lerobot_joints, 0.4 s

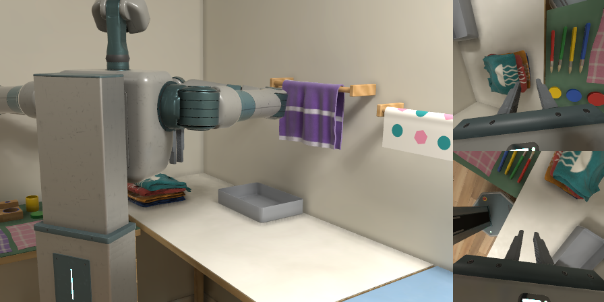R joints 86 13 -82 122 91 -98 30, 420 25 236, -1 0 -100, 98 -19 -1, 28. L joints 78 76 -90 136 65 -65 -53, 489 327 163, 35 -18 -92, -82 42 -39, 42. Torso joints 717. Base. Camera -1135 -836 631, 90 39 -20, 39 -92 1
{"right_j1.pos": 86.3, "right_j2.pos": 12.8, "right_j3.pos": -82.0, "right_j4.pos": 121.6, "right_j5.pos": 91.1, "right_j6.pos": -98.0, "right_j7.pos": 29.7, "right_grip.pos": 22, "left_j1.pos": 77.7, "left_j2.pos": 75.9, "left_j3.pos": -89.7, "left_j4.pos": 136.2, "left_j5.pos": 65.1, "left_j6.pos": -65.2, "left_j7.pos": -52.7, "left_grip.pos": 33, "t1.pos": 716.7, "forward.pos": 0.0, "left.pos": 0.0, "turn_left.pos": 0.0}

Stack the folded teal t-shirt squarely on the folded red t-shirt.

{"right_j1.pos": 86.3, "right_j2.pos": 12.8, "right_j3.pos": -82.0, "right_j4.pos": 121.6, "right_j5.pos": 91.1, "right_j6.pos": -98.0, "right_j7.pos": 29.7, "right_grip.pos": 22, "left_j1.pos": 76.9, "left_j2.pos": 74.4, "left_j3.pos": -89.7, "left_j4.pos": 134.6, "left_j5.pos": 63.8, "left_j6.pos": -63.7, "left_j7.pos": -52.7, "left_grip.pos": 33, "t1.pos": 716.7, "forward.pos": 0.0, "left.pos": 0.0, "turn_left.pos": 0.0}
